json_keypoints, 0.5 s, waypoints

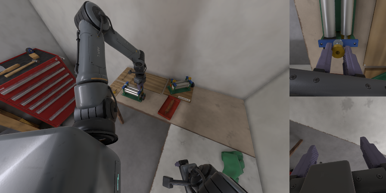R 320 24 243, 0 0 -100, 0 -100 0, 94. L 218 650 142, 0 0 -100, 70 72 0, 27. Base. Head 82 52. Camera 171 74 754, 9 61 -79, 99 -14 0
{"right": {"points": [319.5, 23.9, 362.9, 319.5, 80.9, 242.9, 319.5, -33.1, 243.0]}, "left": {"points": [217.7, 650.1, 262.4, 234.1, 666.4, 142.4, 201.6, 632.9, 142.4]}, "base": [0.0, 0.0, 0.000], "head": [1.426, 0.912]}

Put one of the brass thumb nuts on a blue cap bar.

{"left": {"points": [216.3, 651.3, 252.1, 222.7, 658.7, 132.1, 210.4, 643.0, 132.1]}, "head": [1.424, 0.912]}
